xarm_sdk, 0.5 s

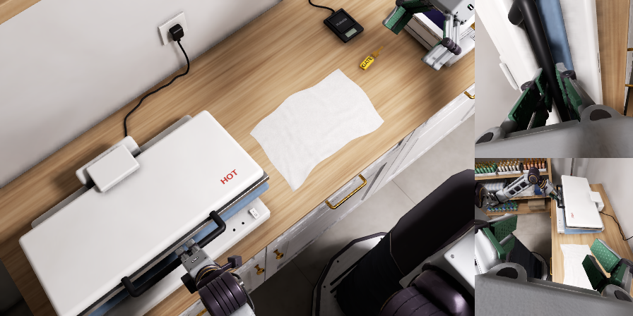R 430 -62 546, -1 79 -62, 94 -20 -28, 112. L 456 493 179, 65 0 -76, -76 0 -65, 17. Camera 164 512 1377, 32 -20 -93, -61 -79 -4
right.set_servo_cartesian([430.4, -62.4, 545.9, -155.6, -47.4, 59.4])
right.set_gripper_position(849)
left.set_servo_cartesian([455.8, 493.0, 178.6, -139.2, -0.2, -90.0])
left.set_gripper_position(131)

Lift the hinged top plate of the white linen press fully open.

right.set_servo_cartesian([430.4, -62.2, 545.8, -155.6, -47.5, 59.4])
left.set_servo_cartesian([492.4, 493.6, 295.1, -139.6, 0.2, -90.1])
left.set_gripper_position(106)
